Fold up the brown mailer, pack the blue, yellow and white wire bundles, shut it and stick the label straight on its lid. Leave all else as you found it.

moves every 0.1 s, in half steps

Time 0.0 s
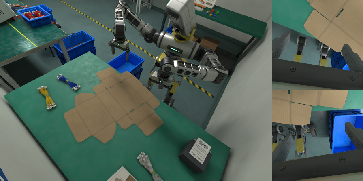C553 R484659448500600500412500547110e480604520 L549661374499600500412499547110e620617374

hold
R500496500 L500496500
R500488500e500488500 L500488500e500488500
R500476500e500474500 L500476500e500476500
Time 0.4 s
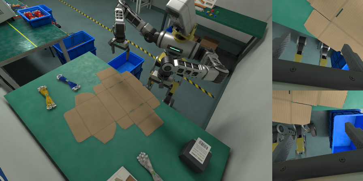C553 R484657448500600500412500547110e480603520 L549659373499600500412499547110e620616374

R500466500e500464500 L500466500e500464500
R500458500e500460500 L500458500e500460500
R500448500e502456500 L500448500e498454502
R500452500e502456500 L500452500e500456502
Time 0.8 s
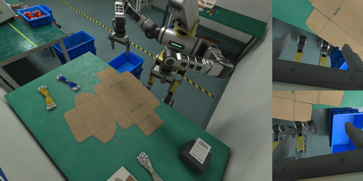C553 R484647448500600500412500547110e481595520 L549649374499600500412499547110e620607374

R500460500e500460500 L500460500e500460500
R500462500e500462500 L500462500e500462500
R500464500e500462500 L500464500e500464500
R500462500e500462500 L500462500e500462500
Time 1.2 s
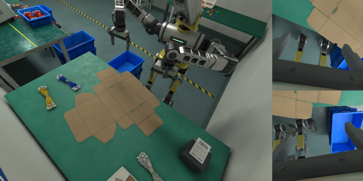C553 R484638448500600500412500547110e481586520 L549640374499600500412499547110e620598374

R500464500e498462500 L500464500e500462500
R500460500e500460500 L500460500e500458500
R500462500e500460500 L500460500e500460500
R500462500e500462500 L500462500e500462500
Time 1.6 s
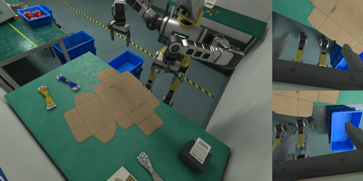C553 R484629448500600500412500547110e481577520 L549631374499600500412499547110e620589374

R500464500e500462500 L500464500e500464500
R500462500e500462500 L500462500e500462500
R500462500e500462500 L500462500e500462500
R500462500e500462500 L500462500e500462500
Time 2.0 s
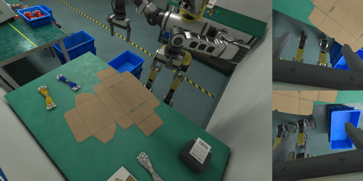C553 R484621448500600500412500547110e481568520 L549623374499600500412499547110e620581374

R500462500e500462500 L500464500e500462500
R500468500e498464500 L500468500e500464498
R500478500e496472500 L500478500e502472498
Re498486500 L500490500
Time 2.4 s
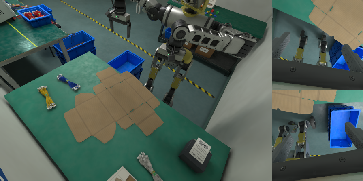C553 R484615448500600500412500547110e480561520 L549617374499600500412499547110e620573374

hold
hold
hold
hold
hold
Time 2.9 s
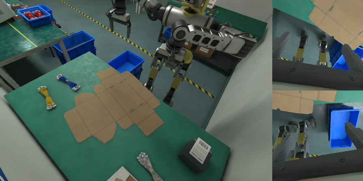C553 R484615448500600500412500547110e480560520 L549617374499600500412499547110e620573374

B502500493
B506500480
L498500500 B512500464
R498500502 B516499450
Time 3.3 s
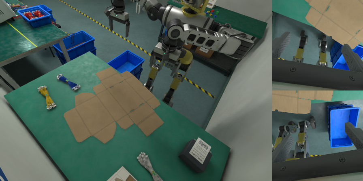C553 R482615453500600500415500552110e482560525 L542617374499600500415499552110e613573370

L496502500 B519499440
B521499434
B521499433
B520499437
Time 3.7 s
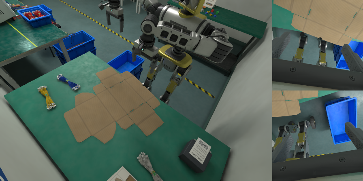C553 R474615468500600500426500568110e488561539 L516617380500600500427499568110e586573362

B517499446
B514499458
L502498500 B509499472
R500500498 B504500488
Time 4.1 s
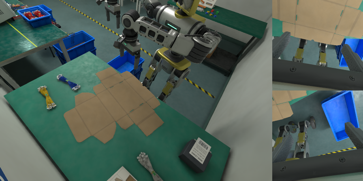C553 R470615480500600500436500577110e494561548 L500617386500600500437500577110e566573359

L504498498
R502498498
hold
hold
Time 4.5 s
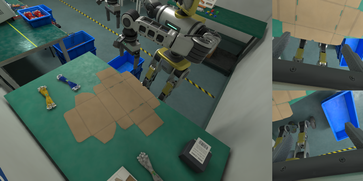C553 R470615480500600500436500577110e494560548 L501617386500600500437499578110e566573359

hold
R500500500
R498504504498502500500
R494508508498506498500
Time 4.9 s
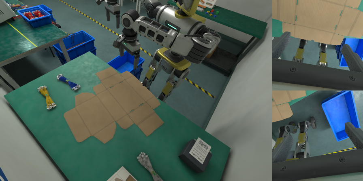C553 R469616480500600499437501578110e494561549 L500617386500600500437499578110e566573359

R493512512496510498500
R491516516494514498500e505524518
R489522517494516496500e505528520
R489528515494516496500e501536520
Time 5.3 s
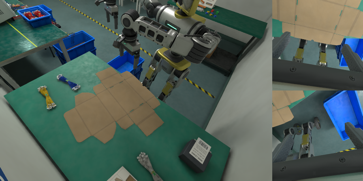C553 R467620484503600495446506584110e494566552 L500617386500600500437499578110e566573359

R491536514492516494500e499546520
R493542510490518491500e497552518
R496546504490518491500e495558516
R500552494493514490500e489562509
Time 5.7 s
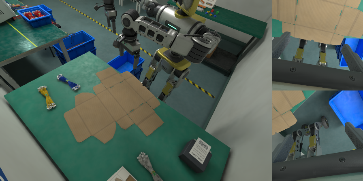C553 R466629485508599487458515590110e494578557 L500617386499600500437499578110e566573359

R505556484493512490500e484566499
R507558474493510490500e480566493
R514558465495506490500
R518556455497502490500e471568476
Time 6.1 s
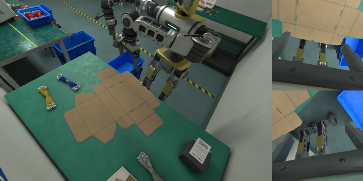C553 R468643479515597482466523591110e490593555 L500617386500600500437499578110e566573359

R523554445497498490500e468558466
R525548437498496494500e466550458
R530542433500492496500e463546446
R534538434502490498500e463536442
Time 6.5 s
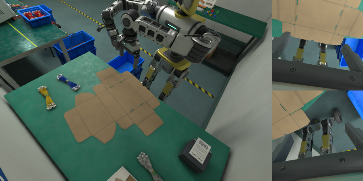C553 R474653465521596482463525589110e482605546 L500617386500600500437499578110e566573359

R531532436504488502500e463522438
R531528440506486506500e465514436
R529524445506486508500e469508436
R527520451507484510500e471502438
